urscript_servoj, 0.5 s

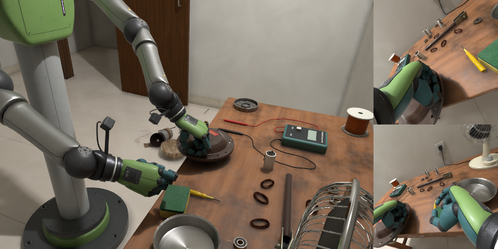R joints 45 17 -32 34 110 -40 -20, 731 -152 821, 8 86 -50, 100 -7 3, 5, tips 18 33 107, 18 61 108, 6 44 74, -10 40 66, -22 39 59. L joints 59 -4 -82 35 19 -54 78, 719 18 765, 9 3 -100, -96 -28 -9, 0, tips 18 -34 106, 19 -54 108, 6 -43 74, -10 -40 66, -21 -39 60. Camera 1103 -649 1318, -47 73 -50, 84 54 1
servoj([0.7857, 0.3020, -0.5547, 0.5904, 1.9126, -0.7000, -0.3505]) # right
rq_move(243) # right
set_thumb([0.018, 0.033, 0.107]) # right
set_index([0.018, 0.061, 0.108]) # right
set_middle([0.006, 0.044, 0.074]) # right
set_ring([-0.010, 0.040, 0.066]) # right
set_little([-0.022, 0.039, 0.059]) # right
servoj([1.0374, -0.0634, -1.4226, 0.6030, 0.3383, -0.9410, 1.3621]) # left
rq_move(255) # left
set_thumb([0.018, -0.034, 0.106]) # left
set_index([0.019, -0.054, 0.108]) # left
set_middle([0.006, -0.043, 0.074]) # left
set_ring([-0.010, -0.040, 0.066]) # left
set_little([-0.021, -0.039, 0.060]) # left

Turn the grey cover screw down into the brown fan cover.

rq_move(242) # right
set_thumb([0.018, 0.032, 0.107]) # right
servoj([1.0525, 0.1110, -1.4657, 0.7337, 0.7379, -0.5539, 0.6326]) # left
set_thumb([0.018, -0.037, 0.105]) # left
set_index([0.019, -0.053, 0.107]) # left
set_middle([0.006, -0.043, 0.071]) # left
set_ring([-0.010, -0.040, 0.063]) # left
set_little([-0.021, -0.039, 0.056]) # left
